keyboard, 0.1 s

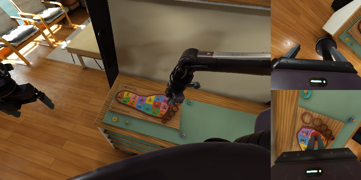R 194 583 337, 0 100 0, 12 0 -99, 11. L -385 423 209, 0 100 0, 96 0 29, 110. Base. Camera 678, 0 81 58, 100 0 0

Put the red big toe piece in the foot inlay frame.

R> d17 f4 w11 e2 x10
